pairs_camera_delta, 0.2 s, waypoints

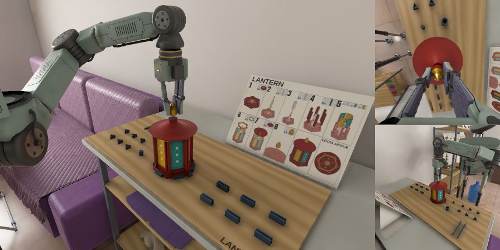R -46 -52 690, 0 90 43, 83 -24 50, 25. Base. Camera 480, 0 -90 -43

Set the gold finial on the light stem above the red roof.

position x=+1 y=+8 z=+4 rotation rx=+0.0 ry=+0.5 rz=+0.2 grip=-25 | base forward=-1 left=+0 turn_left=+0.0
